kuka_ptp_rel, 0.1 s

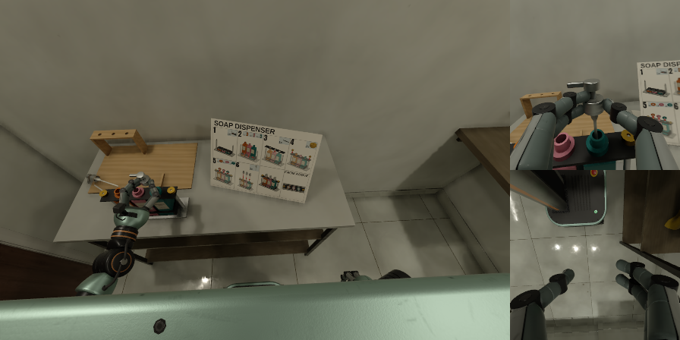R joints -58 31 134 17 -73 22, 129 -303 853, 0 0 -100, 100 0 0, 59, tips 0 -39 145, 12 38 146, -12 38 146. L joints -36 31 114 -122 -17 -129, 459 334 1032, 100 -6 -1, -6 -99 -12, 20, tips 0 18 145, 12 -15 146, -12 -22 146. Torso joints 830. Base. Camera 121 -4 1580, 56 -3 -83, -5 -100 0

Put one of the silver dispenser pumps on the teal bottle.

R: GRIP(60.1)
L: PTP_REL {A1 0.63, A2 -1.11, A3 -1.82, A4 -5.81, A5 -0.50, A6 5.30}
L: GRIP(4.8)
